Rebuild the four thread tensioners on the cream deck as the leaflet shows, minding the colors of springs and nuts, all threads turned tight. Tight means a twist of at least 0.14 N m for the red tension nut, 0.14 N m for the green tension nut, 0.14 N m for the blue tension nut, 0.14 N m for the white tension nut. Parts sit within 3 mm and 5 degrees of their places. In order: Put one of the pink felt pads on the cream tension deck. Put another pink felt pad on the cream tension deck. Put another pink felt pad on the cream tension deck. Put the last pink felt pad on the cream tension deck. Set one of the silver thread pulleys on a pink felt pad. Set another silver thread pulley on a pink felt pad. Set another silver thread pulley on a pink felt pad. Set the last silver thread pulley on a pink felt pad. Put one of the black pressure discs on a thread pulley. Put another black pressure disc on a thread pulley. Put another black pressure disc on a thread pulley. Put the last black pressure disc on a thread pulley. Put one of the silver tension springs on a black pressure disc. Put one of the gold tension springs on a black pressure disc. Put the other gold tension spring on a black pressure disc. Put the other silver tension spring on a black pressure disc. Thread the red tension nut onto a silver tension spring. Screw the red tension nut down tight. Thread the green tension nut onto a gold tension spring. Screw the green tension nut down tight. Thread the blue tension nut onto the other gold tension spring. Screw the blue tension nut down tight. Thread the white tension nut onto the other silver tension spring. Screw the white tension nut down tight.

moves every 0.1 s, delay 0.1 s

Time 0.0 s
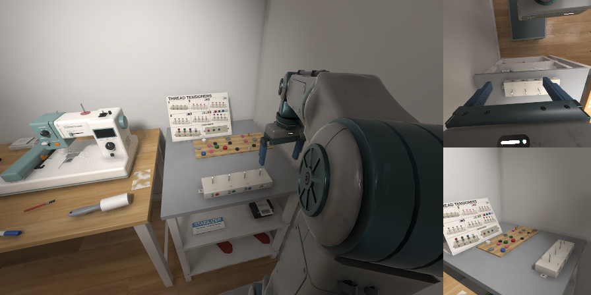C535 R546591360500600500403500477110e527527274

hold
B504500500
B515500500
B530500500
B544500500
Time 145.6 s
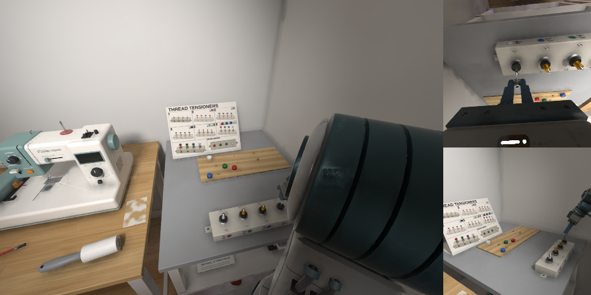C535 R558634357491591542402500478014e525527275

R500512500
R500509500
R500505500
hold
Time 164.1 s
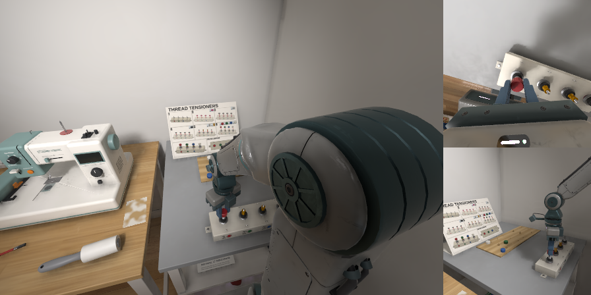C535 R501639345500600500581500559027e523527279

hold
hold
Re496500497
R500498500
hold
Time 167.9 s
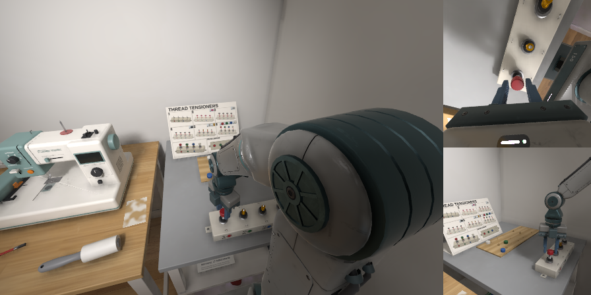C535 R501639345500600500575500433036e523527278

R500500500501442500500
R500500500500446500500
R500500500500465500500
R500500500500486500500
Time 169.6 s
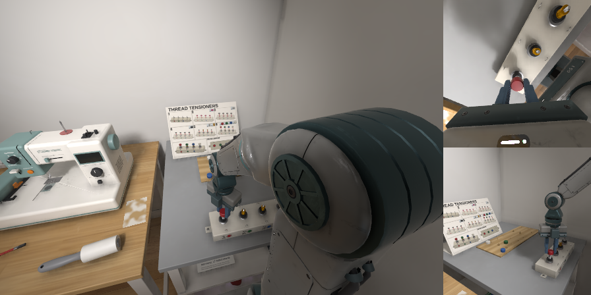C535 R501639345500600500568500427027e523527278

R499500500500558500500
R499500500500558500500
R499500500500558500500
R499500501500559500500
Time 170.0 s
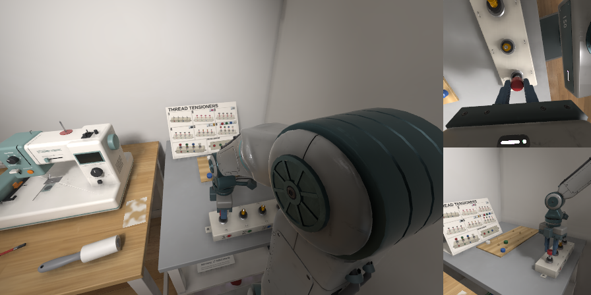C535 R501639345500600500493500400027e523527278

R499500501500559501500
R499499501500558501500
R499499501500558500500
R499499501500558500500
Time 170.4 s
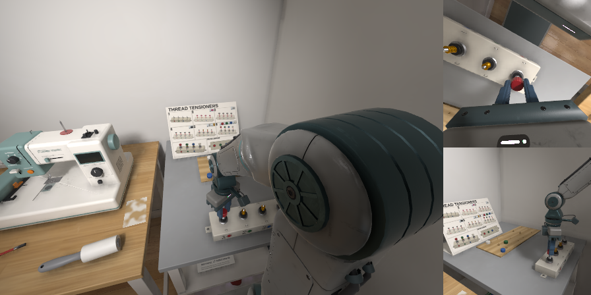C535 R501639345501600500416501446027e523527278

R499499501500558501500
R499499501500558501500
R499499501500558500500
R500499501500558500500
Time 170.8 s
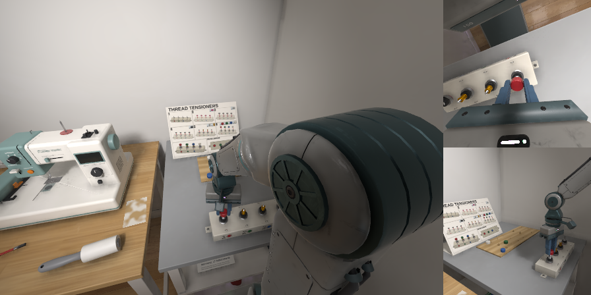C535 R501639345501600500403501525027e522527278

R500499501501558501500
R500499501501559500500
R500499501500559500500
R500499501500558500500
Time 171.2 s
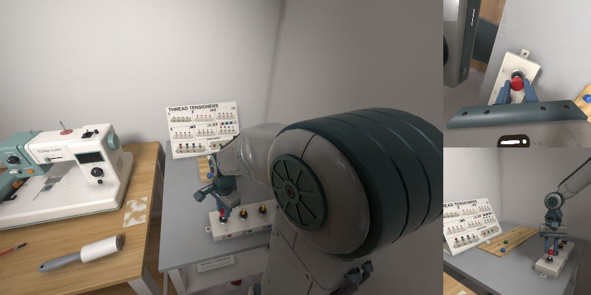C535 R501639345500600500444501583027e523527278

R500499501501558500500
R500499501501558500500
R500499501500558500500
R500499500500558500500
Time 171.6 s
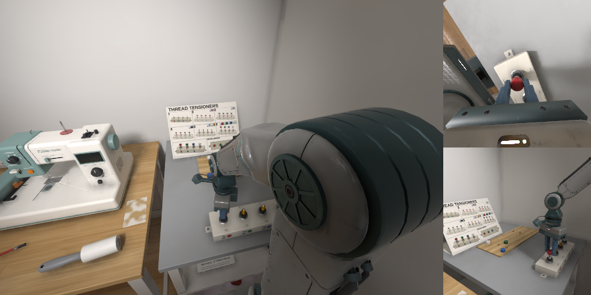C535 R501639345500600500532500595027e522527278

R500499500500555500500
R500499500500536500500
hold
hold
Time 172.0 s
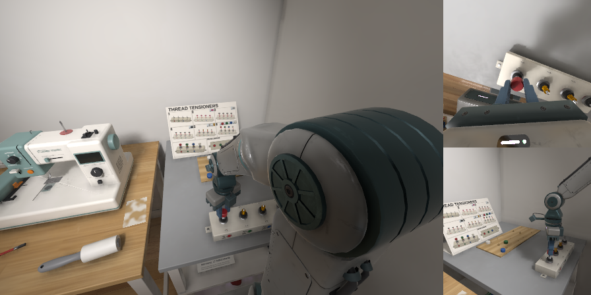C535 R501639345500600500582500558027e522527278

R500499500500500500500
R500499500500500500510
R500499500500500500509
hold
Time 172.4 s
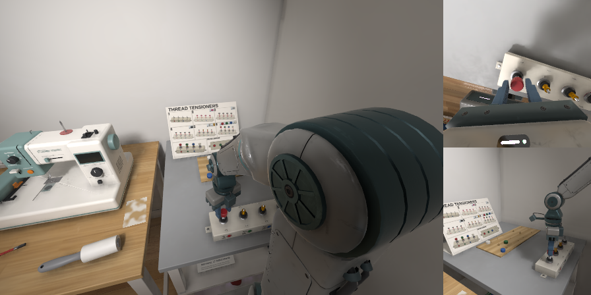C535 R501639345500600500582500558037e522527278

hold
R500500500500496500500
R500500500500477500500
R500500500500456500500
R500500500500445500500
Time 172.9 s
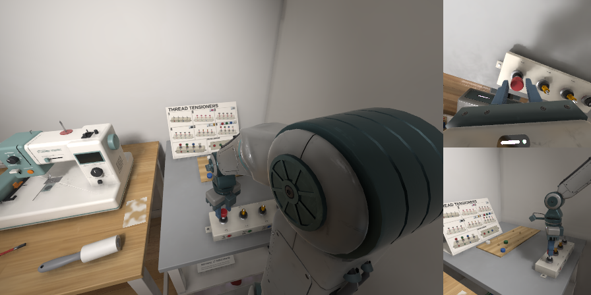C535 R501639345500600500568500573036e522527278

R500500500500442500500
R500500500500442500500
R500500500500442500500
R501500500500442500500
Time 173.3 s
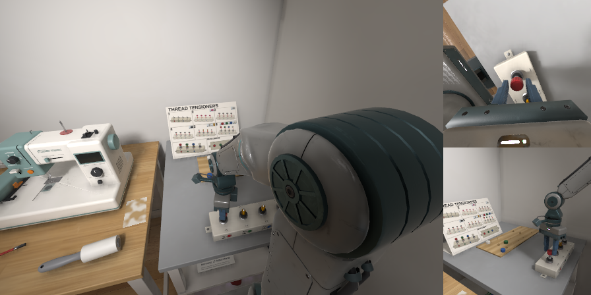C535 R501639345500600500493500600036e523527278

R501500500500441500500
R500500500500441500500
R500500500500442500500
R500500500500442500500
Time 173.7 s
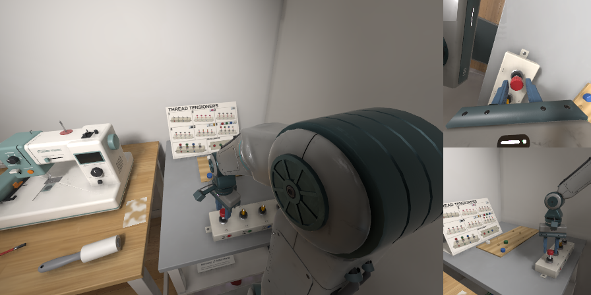C535 R501639345500600500422500562036e523527278

R500500500500442500500
R500500500500442500500
R500500500500442500500
R500500500500442500500
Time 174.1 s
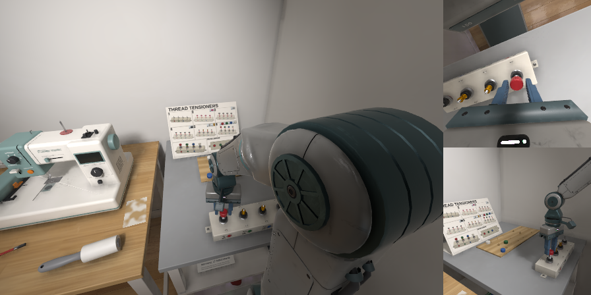C535 R501639345500600500401500485036e523527278

R500500500500442500500
R500500500500442500500
R500500500500442500500
R500500500500441500500
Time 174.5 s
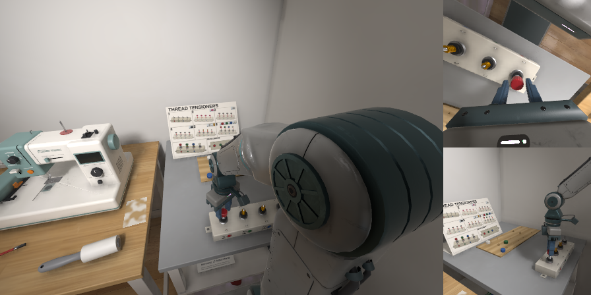C535 R501639345500600500444500417036e523527279

R500500500500441500500
R500499500501442500500
R501499500501442500500
R501500500500442500500
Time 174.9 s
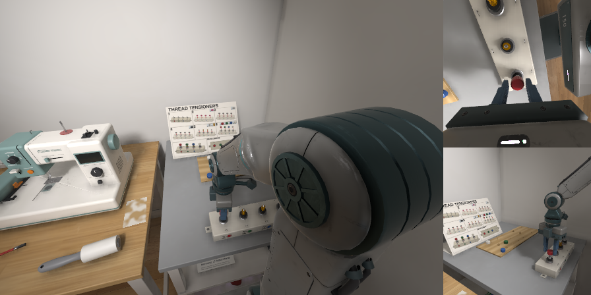C535 R501639345500600500523500403036e523527278

R500500500500442500500
R500500500500442500500
R500500500501442500500
R500500500500442500500
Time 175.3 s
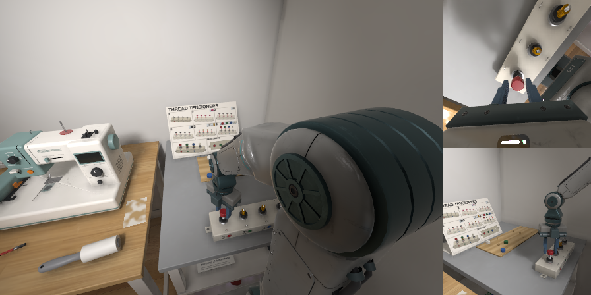C535 R501639345500600500587500450036e523527279

R500500500500445500500
R500500500500464500500
hold
R500500500500498500500
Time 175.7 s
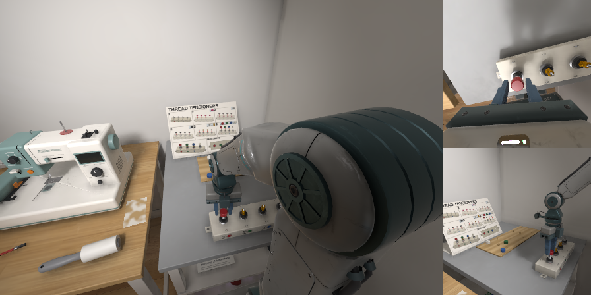C535 R501639345500600500599500511036e523527279

R500500500500500500464
hold
hold
hold
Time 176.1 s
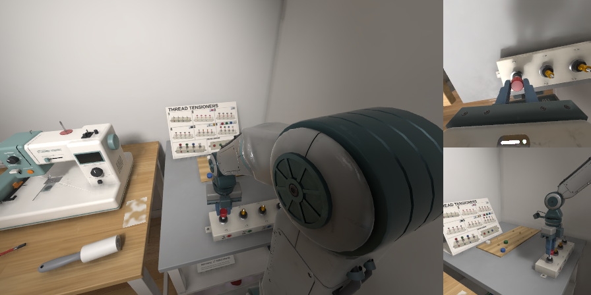C535 R501639345500600500599500511027e523527279

R500500500500504500500
R500500500500523500500
R500500500500544500500
R500500500500556500500
R499500500500558500500
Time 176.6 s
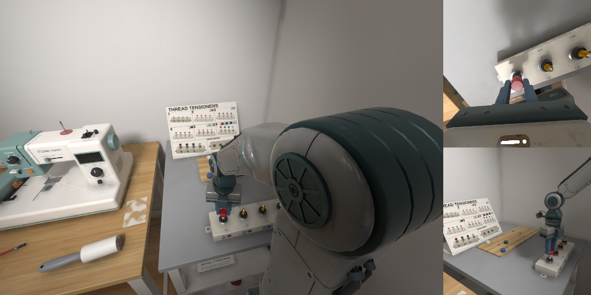C535 R501639345500600500596500471027e523527278

R499500500500558500500
R499500500500558500500
R499500500500558500500
R499500500500558500500
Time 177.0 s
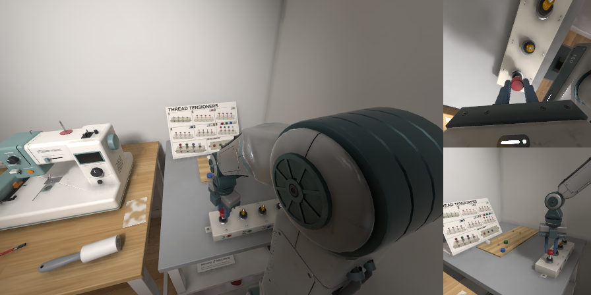C535 R501639345500600500543500410027e523527278

R499500500500558500500
R499500500500558500500
R499500501500558500500
R499499501500558500500
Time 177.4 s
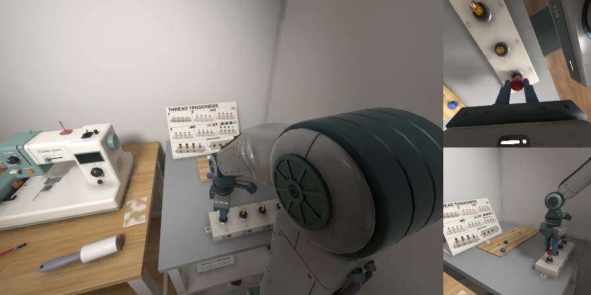C535 R501639345500600500464500407027e523527278

R499499501500558500500
R499499501500558500500
R499499501500558500500
R499499501500559500500
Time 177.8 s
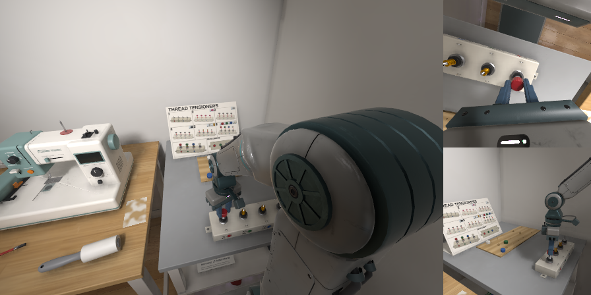C535 R501639345501600500411500454027e523527278

R499499501500559501500
R499499501500558501500
R500499501500558500500
R500499501501558500500
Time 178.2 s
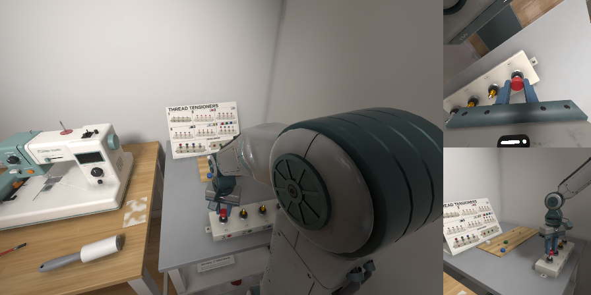C535 R501639345501600500410501544027e523527279

R500499501501558500500
R500499501500558500500
R500499501500558500500
R500499501501558500500
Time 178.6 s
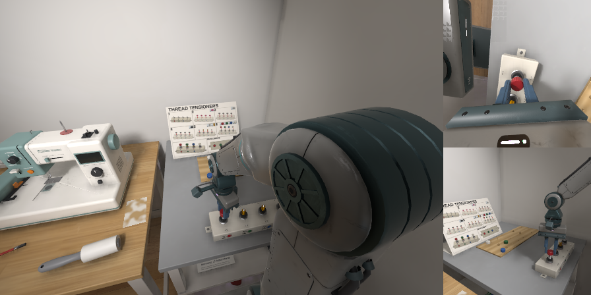C535 R501639345500600499471501596027e523527279

R500499501501559500500
R500499501501559500500
R500499500501558500500
R500499500500554500500
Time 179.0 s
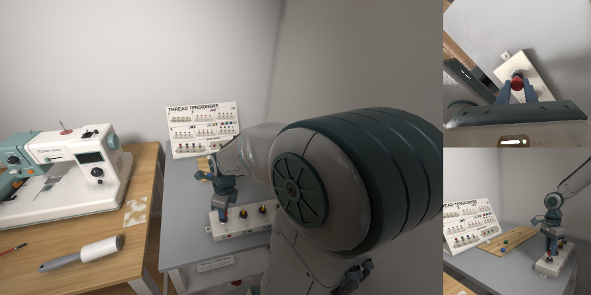C535 R501639345500600500551500586027e523527279

R500499500500535500500
R500499500501514500500
hold
hold
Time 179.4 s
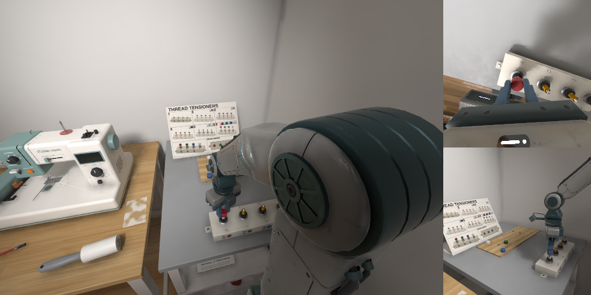C535 R501639345500600500581500559027e523527278

R500499500500500500510
hold
hold
hold
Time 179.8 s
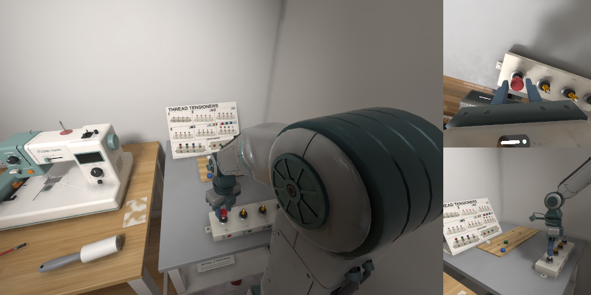C535 R501639345500600500581500558037e523527278

R500500500500496500500
R500500500500477500500
R500500500500456500500
R500500500500445500500
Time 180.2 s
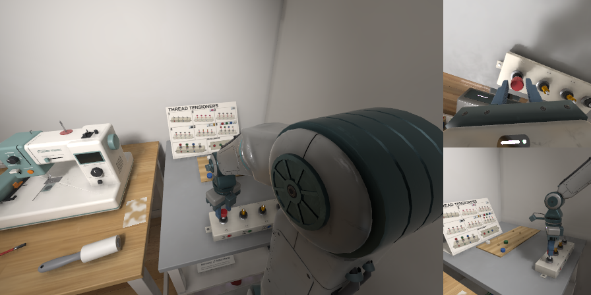C535 R501639345500600500573500568037e523527278

R500500500500442500500
R501500500500442500500
R501500500500442500500
R500500500500442500500
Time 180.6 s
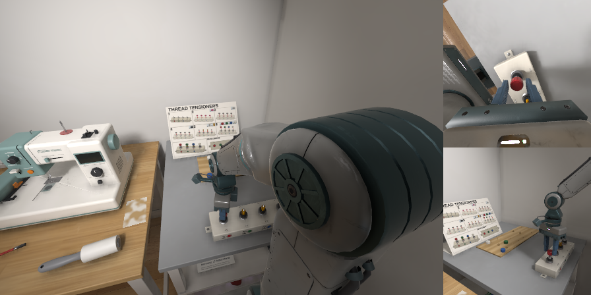C535 R501639345500600500492500600037e523527278

R500500500500442500500
R500500500500442500500
R500500500500442500500
R500500500500442500500
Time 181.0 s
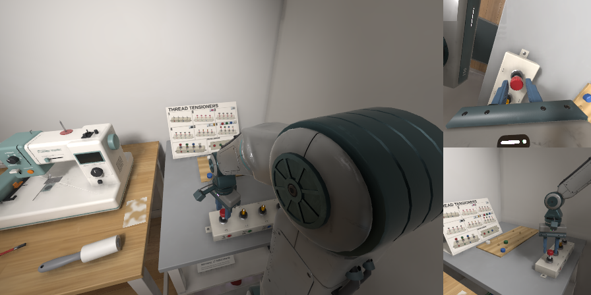C535 R501639345500600500422500562037e523527279

R500500500500442500500
R500500500500442500500
R500500500500442500500
R500500500500441500500
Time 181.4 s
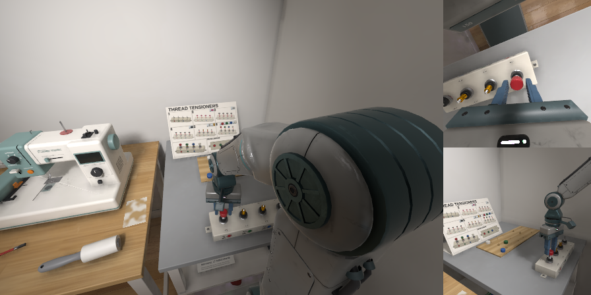C535 R501639345500600500401500485037e523527279

R500500500500441500500
R500500500500442500500
R500500500500442500500
R500499500500442500500
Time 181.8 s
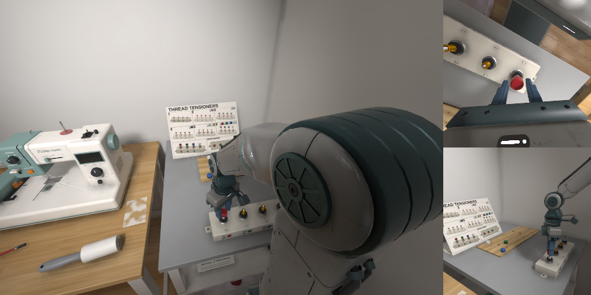C535 R501639345500600500436500423037e523527279

R500499500500442500500
R500500500500442500500
R500500500500442500500
R501500500500442500500
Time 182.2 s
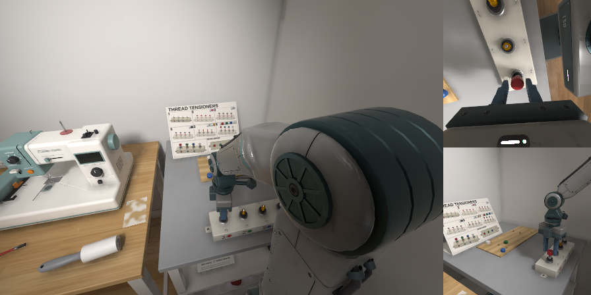C535 R501639345500600500513500401037e523527279

R501500500501442500500
R500500500500442500500
R499500500500442500500
R500500500500442500500
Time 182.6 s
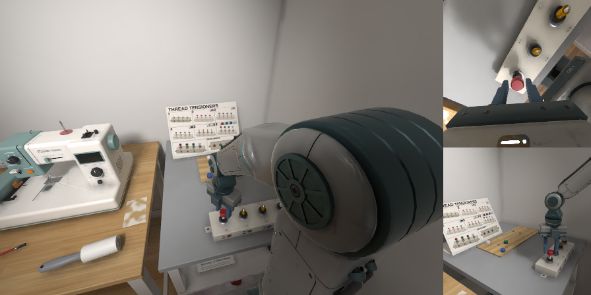C535 R501639345501600500587499451037e523527279

R501500500500445500500
R500500500500464500500
hold
hold
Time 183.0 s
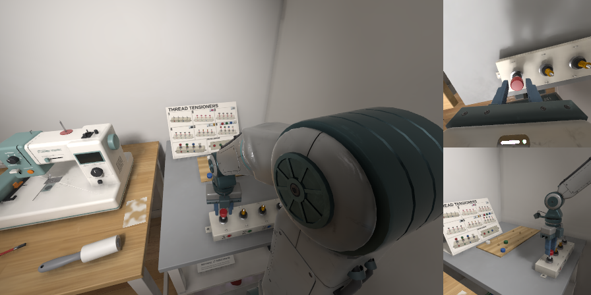C535 R501639345501600500599499511037e523527279

R500500499500500500463
hold
R500500500
hold
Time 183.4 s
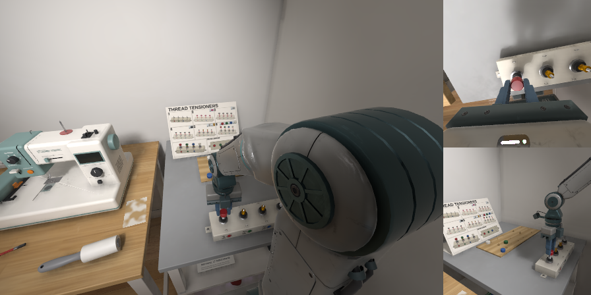C535 R501639345501600500599499512027e523527279

R500500500500504501500
R500500500500523501500
R500500500500545500500
R500499500500556500500
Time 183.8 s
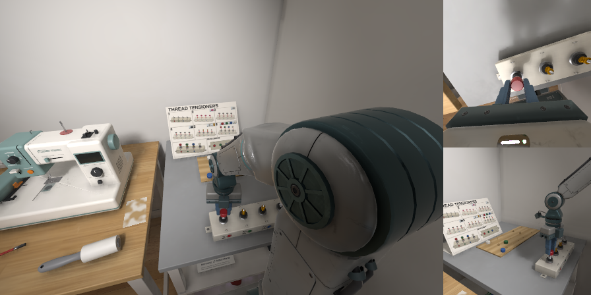C535 R501639345500600500598500481027e523527279

R499499500500558500500
R499499500500559500500
R499499500500559500500
R499499500500559500500
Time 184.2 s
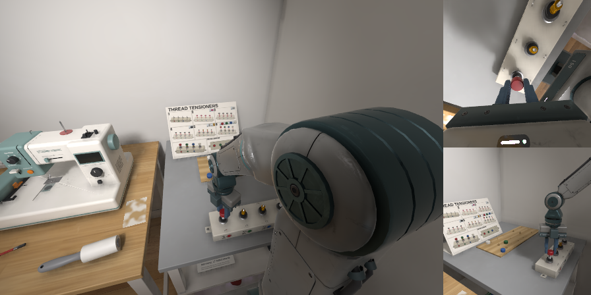C535 R501639345501600500552500415027e523527279

R499499500500559501500
R499499500500559500500
R499499500500559500500
R499499501500559500500
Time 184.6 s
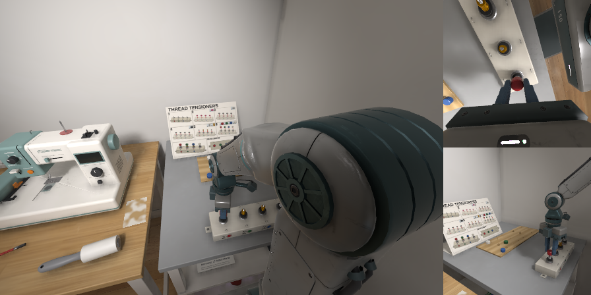C535 R501639345501600500482500402027e523527278

R499499501500559501500
R499499501500558501500
R499499501500558500500
R499499501500559500500
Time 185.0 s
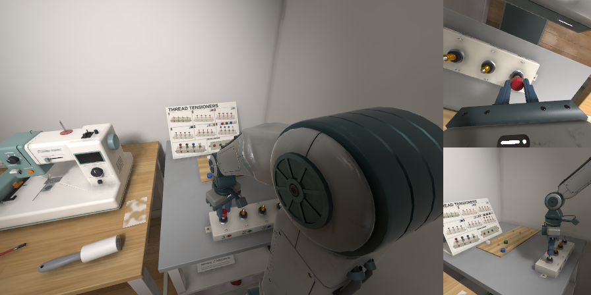C535 R501639345500600500415500447027e523527279

R499499501501559500500
R499499501501559500500
R499499501501559500500
R500499501500559500500
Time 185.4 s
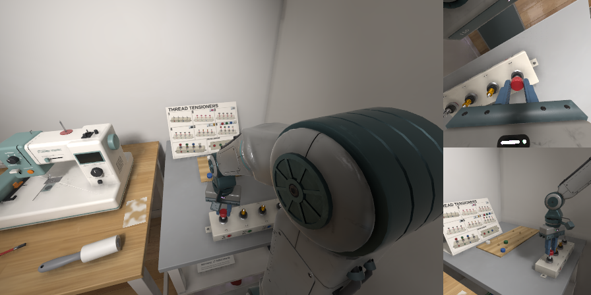C535 R501639345500600500404500527027e523527279

R500499501500559500500
R500499501500559500500
R500499501500559500500
R500499501500559500500
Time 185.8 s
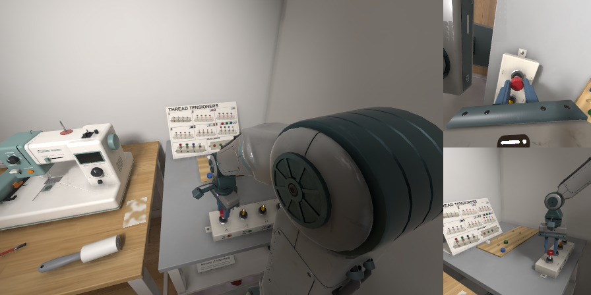C535 R501639345500600500465500594027e523527279

R500499501500558500500
R500499501500558500500
R500499501500556500500
R500499500500537500500
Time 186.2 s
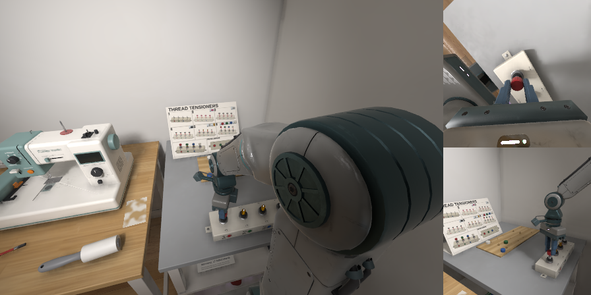C535 R501639345500600500543500590028e523527279

R500499500500516500500
hold
hold
R500499500500501500510
